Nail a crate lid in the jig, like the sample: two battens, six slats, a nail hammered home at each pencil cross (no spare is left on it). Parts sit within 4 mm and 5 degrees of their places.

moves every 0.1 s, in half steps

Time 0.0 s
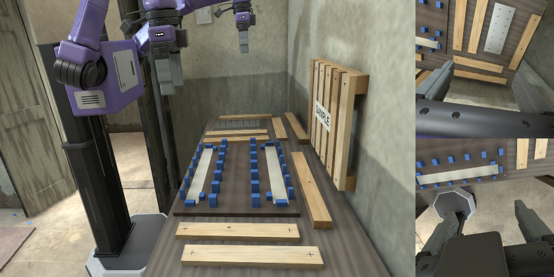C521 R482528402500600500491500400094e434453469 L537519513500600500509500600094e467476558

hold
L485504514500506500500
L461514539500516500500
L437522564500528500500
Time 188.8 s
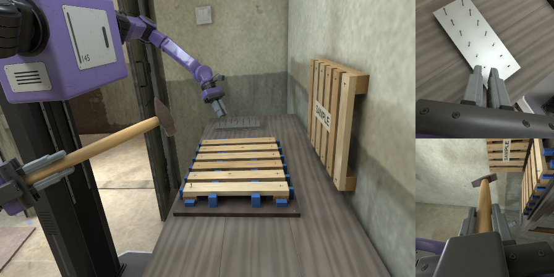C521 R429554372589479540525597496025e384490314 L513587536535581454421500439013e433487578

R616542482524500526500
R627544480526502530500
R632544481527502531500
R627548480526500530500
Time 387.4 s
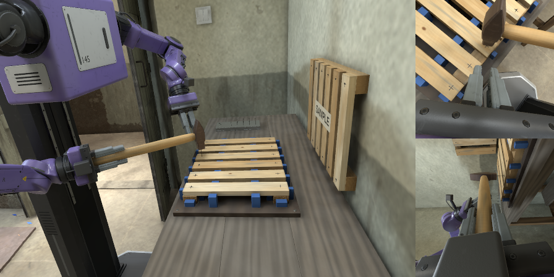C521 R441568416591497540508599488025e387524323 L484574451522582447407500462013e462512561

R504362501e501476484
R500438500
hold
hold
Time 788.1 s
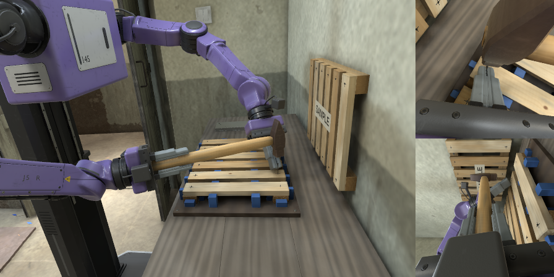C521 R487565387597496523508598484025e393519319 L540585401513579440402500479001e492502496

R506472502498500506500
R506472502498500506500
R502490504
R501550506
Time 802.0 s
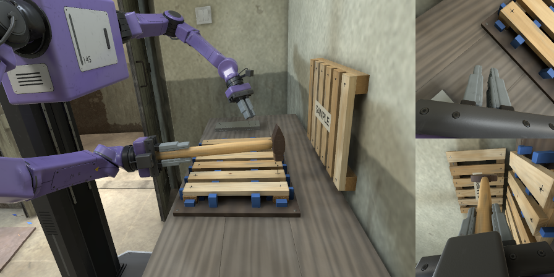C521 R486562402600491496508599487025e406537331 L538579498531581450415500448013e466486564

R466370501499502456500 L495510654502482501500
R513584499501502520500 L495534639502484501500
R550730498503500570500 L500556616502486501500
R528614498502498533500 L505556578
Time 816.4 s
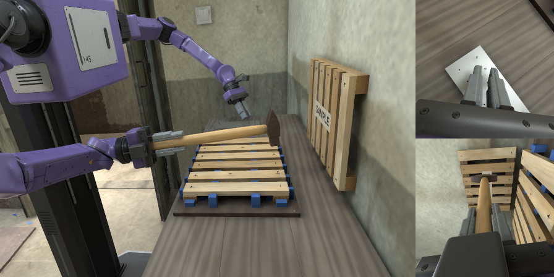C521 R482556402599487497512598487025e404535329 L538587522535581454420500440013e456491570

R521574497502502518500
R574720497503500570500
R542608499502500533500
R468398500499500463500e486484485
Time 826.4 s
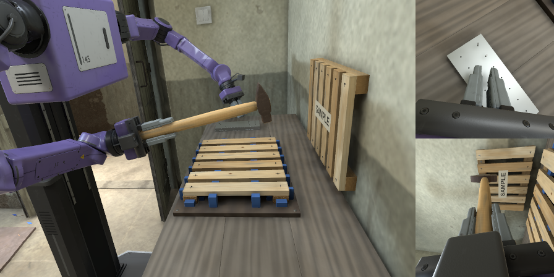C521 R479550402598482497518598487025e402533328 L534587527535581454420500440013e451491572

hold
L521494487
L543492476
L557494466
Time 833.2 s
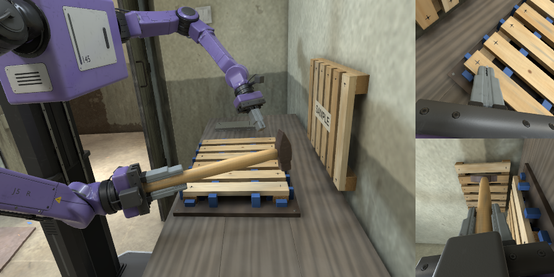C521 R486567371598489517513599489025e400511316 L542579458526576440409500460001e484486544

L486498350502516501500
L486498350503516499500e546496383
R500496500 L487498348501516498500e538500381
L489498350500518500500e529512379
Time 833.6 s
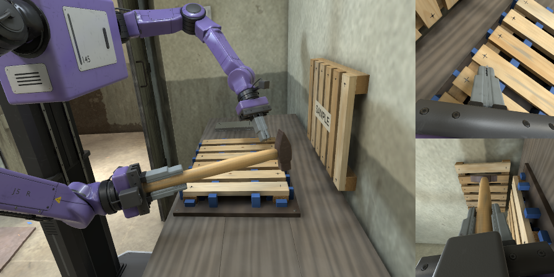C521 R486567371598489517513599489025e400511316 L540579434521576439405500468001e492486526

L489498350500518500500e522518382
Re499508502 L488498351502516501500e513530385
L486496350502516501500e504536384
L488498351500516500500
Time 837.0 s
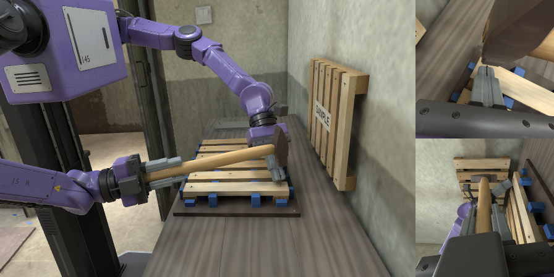C521 R485565375598494517509598484025e399509315 L538585387511577437401500484001e488505482

R506472499500500507500
R504490501
R502550504
R501592506
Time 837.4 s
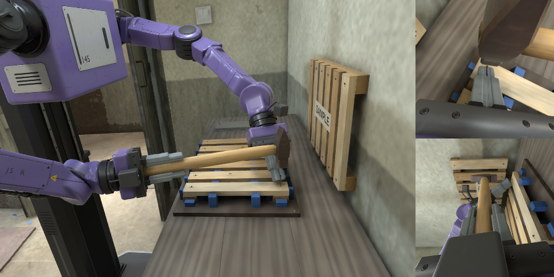C521 R486563375599499517504599484025e399507314 L538585387511577437401500484001e488505482

R499544502
R500460500501500496500
R498440496499500494500 L499506502502500501504
R498458496501500484500
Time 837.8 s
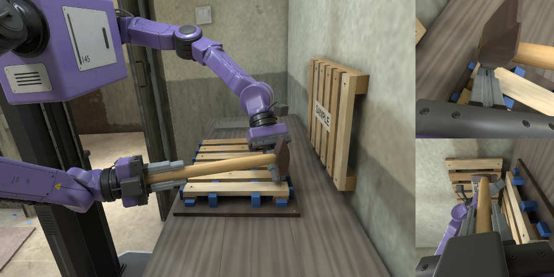C521 R485565375599500517503599484025e399508314 L538585387511577437401500484001e488505482

R497492498504500481500 L499506502502500501490
R498504499 L500504500502500501504
L500504500502500501490
hold
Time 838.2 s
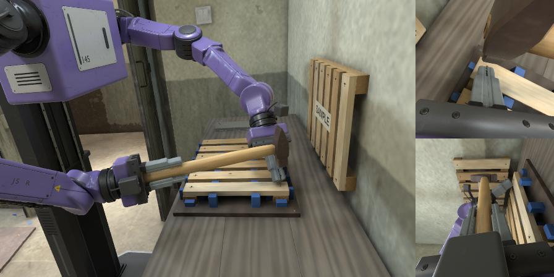C521 R485565375598494517509598485025e400509315 L538585387510577437401500484001e488505482

hold
hold
hold
R504484501499500502500
R506474502497500508500
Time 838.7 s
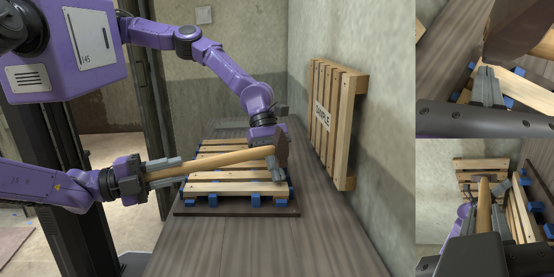C521 R485564375598496517507599485025e399509315 L538585387510577437401500484001e488505482

R506472502
R503490502
R499552504e505544511
R498598506e513574521
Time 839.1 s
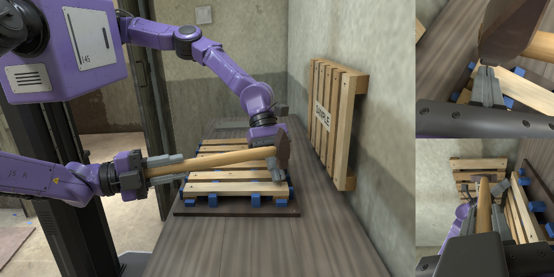C521 R486566376598498517504599484025e399507314 L538585387510577437401500484001e488505482

R499546502e504534508
R501460498e488472489
R499436497501500496500 L499504502501500498504
R497458498502500487500 L499504502501500498490
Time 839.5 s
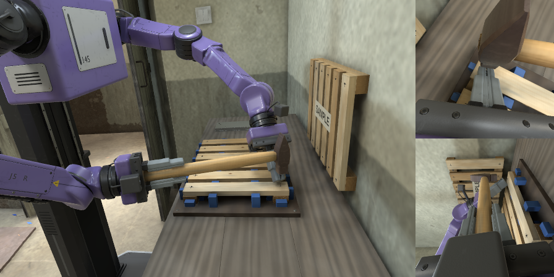C521 R485565376598499517504599484025e399508315 L538585387511577437401500484001e488505482

R496490499504500481500
R498504499
hold
hold
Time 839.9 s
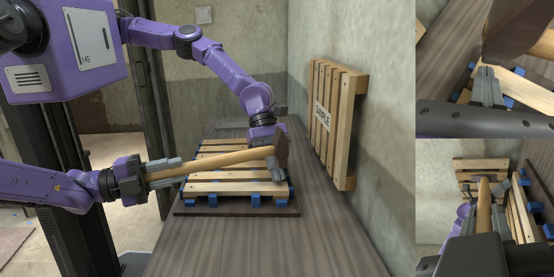C521 R485565375598494517508598485025e399510315 L538585387511577437401501484001e488505482

hold
R503484502500500500500
R504472501498500506500
R504472501
R502490501
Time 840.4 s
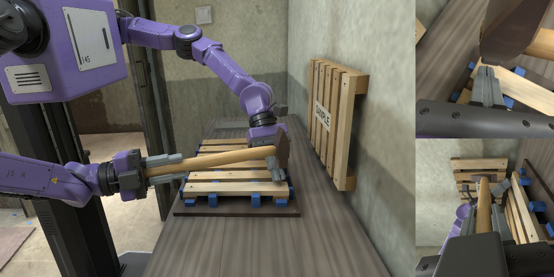C521 R485562375599499517503599484025e398506314 L538585387511577437401501484001e488505482

R502550504
R501594506
R501544503
R500462500
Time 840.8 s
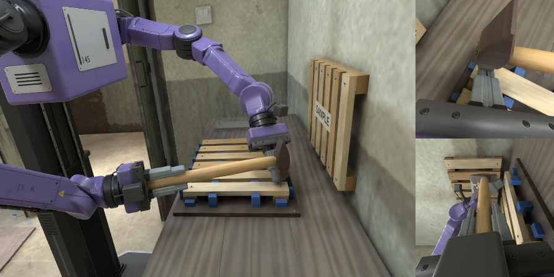C521 R486571376598496517507599484025e400513316 L538585387511577437401501484001e488505482

R498438496501500496500 L499504502502500501504
R498458496503500485500 L499504502502500501490
R497492498
hold
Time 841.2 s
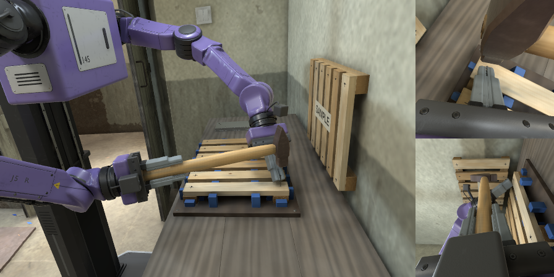C521 R485564375598494517509598485025e399509315 L538585387511577437401500483001e488505482

hold
hold
hold
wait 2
R503484502499500502500
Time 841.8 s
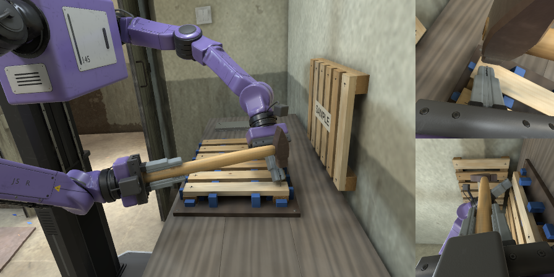C521 R485565375598494517509598485025e399509315 L538585387511577437401500484001e488505482

R503472502498500506500
R503472502497500505500
R503490502
R502554504
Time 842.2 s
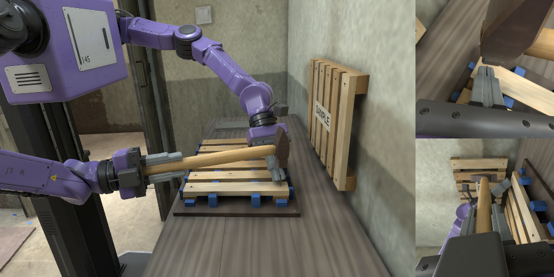C521 R485562376599500517503599483025e398505314 L538585387511577437401500484001e488505482

R501600506e516576523
R501548503e506536509
R499458497e486468488
R498434496501500496500e482450480 L500504500500502500504
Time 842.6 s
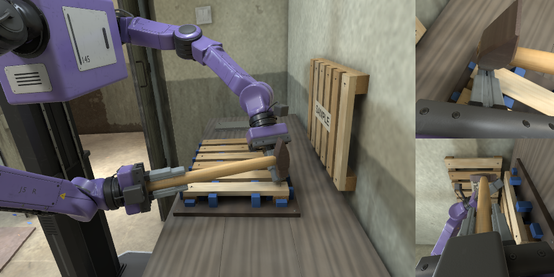C521 R486570376598498517505598483025e400512316 L538585387511577437401500483001e488505482

R497456498503500488500 L499504502500500500490
R498488499504500481500
L500504500502500501500
R500502500
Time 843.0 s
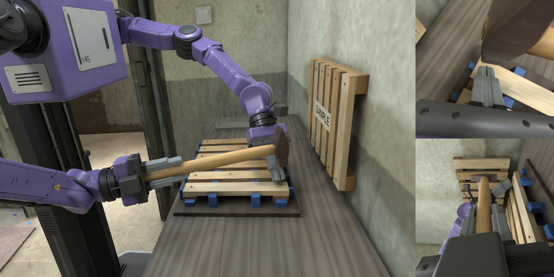C521 R485565375598494517509598484025e399509315 L538585387511577437401500484001e488505482

hold
hold
hold
R503484499500500500500
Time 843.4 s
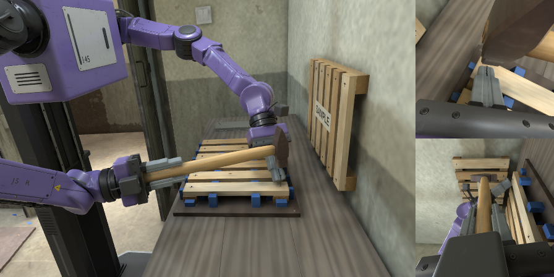C521 R485565375598494517509598484025e399510315 L538585387510577437401500484001e488505482

R504472501498500506500
R504472501
R503490502
R502548504
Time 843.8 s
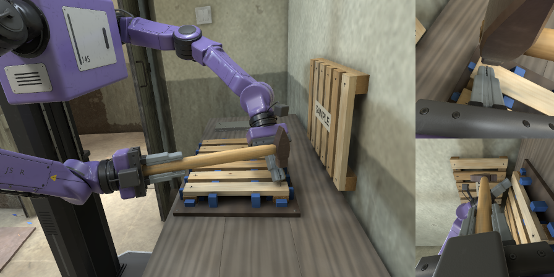C521 R485562376598499517504598483025e398506314 L538585387510577437401500484001e488505482

R501590506
R499542502
R499462497
R498440496502500497500
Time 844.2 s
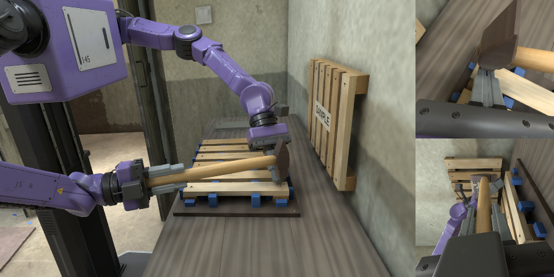C521 R485567376599500517503598483025e400511315 L538585387510577437401500484001e488505482

R498460496502500487500
R497492501504500481500
R498504499
hold
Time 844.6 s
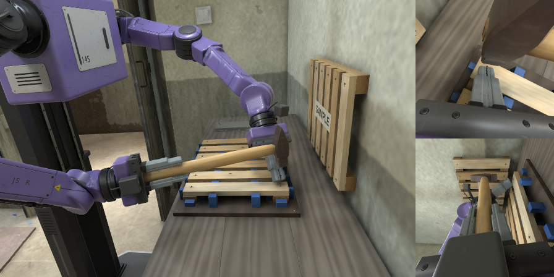C521 R485565375598494517509598484025e399509315 L538585387510577437401500484001e488505482

hold
hold
R503484502499500502500
R506474502500500507500
R506472502
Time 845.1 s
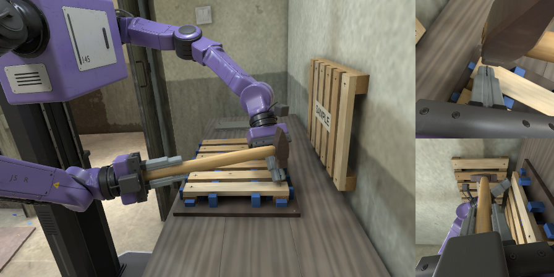C521 R485564375598498517505599484025e399507314 L538585387510577437401500484001e488505482

R503490502
R501550503
R499596504e514574522
R499546502e503536509
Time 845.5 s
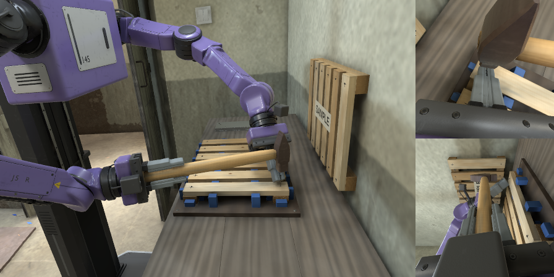C521 R486568376598498517505599484025e400510315 L538585387510577437401500484001e488505482

R500460500501500496500e488472489
R498436496499500497500e484454484 L499504502
R497456498502500487500
R498490499
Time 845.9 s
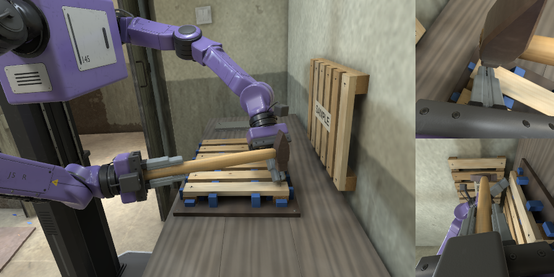C521 R485564375598498518505599484025e398507314 L538585387510577437401500484001e488505482

R499504502502500487500
R500502500
hold
hold
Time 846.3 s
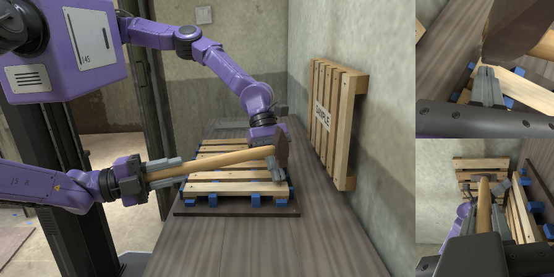C521 R485565375598494518509598485025e399509315 L538585387510577437401500484001e488505482

L499504502500500500512
hold
R500496500502500494500
hold
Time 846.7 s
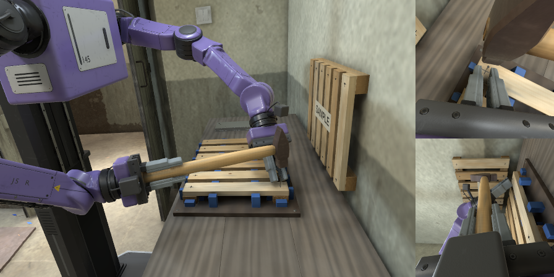C521 R485565375598494518509598485025e399509315 L538585387511577437401500484012e488505482

L497500505
L495476525
R501492503500500493500 L491452549
R501470506503500488500 L489434577e536408592
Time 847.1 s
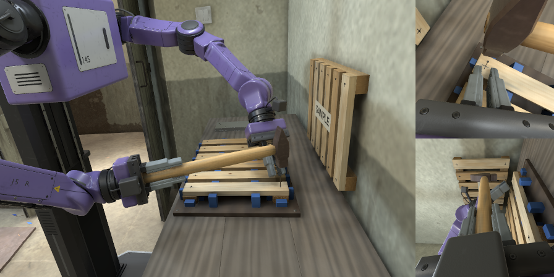C521 R485565375598494517509598485025e399509315 L538581391511577437401500484013e490502486

R500442510506500480500 L484436591
R499422512508498474500 L485454575
R499416512509498472500
R500438507
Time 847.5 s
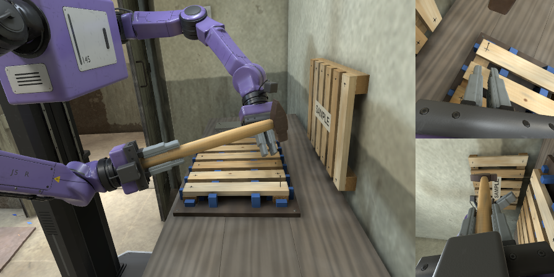C521 R485554377597483518520597489025e399508314 L536574401511577437401500484013e494490499

R501462503
R499484502501500491500
R499492502
hold
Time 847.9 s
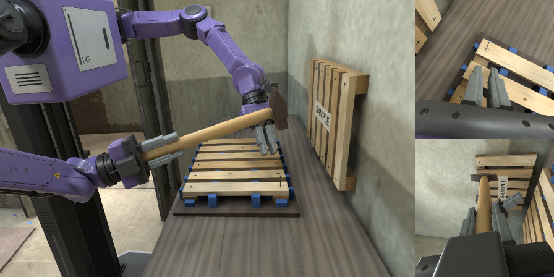C521 R485551377596480518522597489025e398507314 L536574401510577437401500484013e494490499

hold
hold
R500482500501500491500
R501468498502500487500 L499500502
R501468498
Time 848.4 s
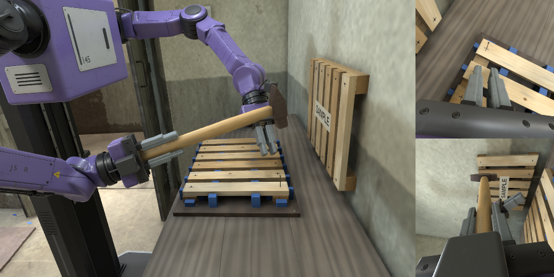C521 R485550377596479518523597490025e398506314 L536574401510577437401500484013e494490499

R500502500501500496500
R498638499493500539500
R493742500488500571500e510560517
R496628499494500537500e502532508
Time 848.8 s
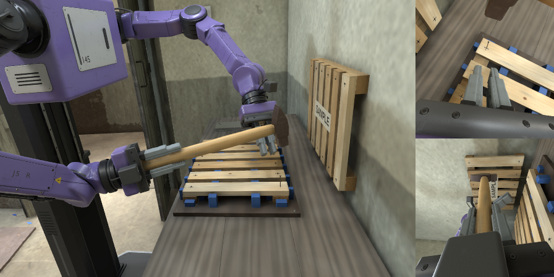C521 R485564377598494518509599487025e399509315 L536574402510577437401500484013e494490499

R499428502504500473500
R499346502509500455500
R501360503507500458500
hold
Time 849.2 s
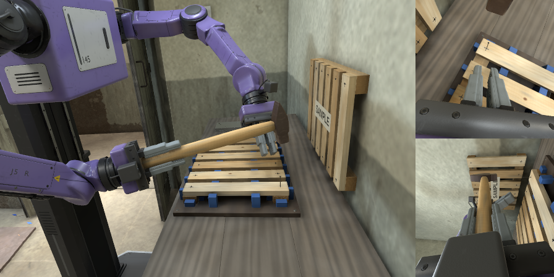C521 R485554377597483518519598489025e398507314 L536574402510577437401500484013e494490499

hold
R500492500
R500496500500500493500
hold
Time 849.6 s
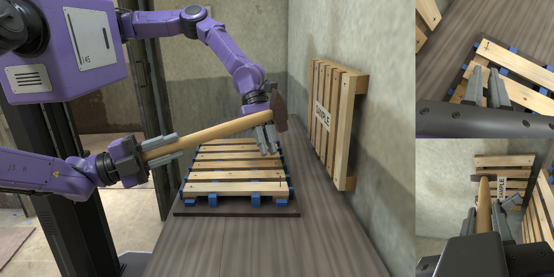C521 R485551377597482518521597489025e398506314 L536574401510577437401500484013e494490499

hold
hold
R481482496504500491500 L495484540496502499540
R464470492507498486500 L489470580488506499540
